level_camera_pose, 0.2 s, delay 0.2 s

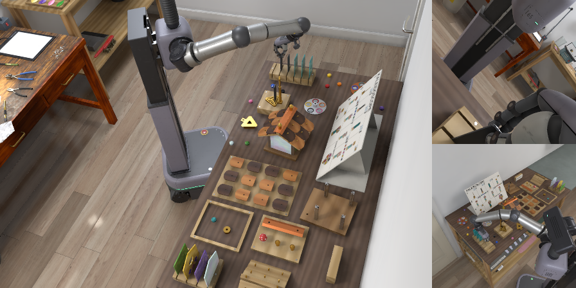R 124 1395 1655, 0 100 0, -93 0 38, 0, tips 13 32 105, 20 45 105, 5 45 106, -9 34 55. Base. Camera 1527, -10 77 63, 99 13 0
R531849664500600500407500538000t500500500i500500500m500500500r500500500 B500500500

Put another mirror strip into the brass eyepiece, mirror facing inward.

R531843664500600500408500539000t501513495i499494498m500494497r500500496
